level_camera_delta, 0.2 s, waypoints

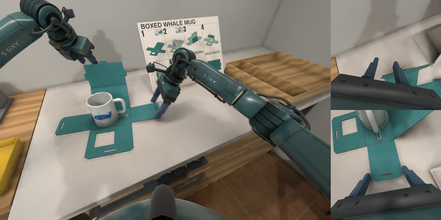R -37 360 419, -47 88 -11, -23 0 97, 88. L -297 221 527, -1 81 58, 97 14 -18, 41. Base. Camera 381, 0 67 74, 100 0 0

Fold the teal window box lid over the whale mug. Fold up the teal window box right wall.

R500500500500500500489 L510485464501507499501 B500500500
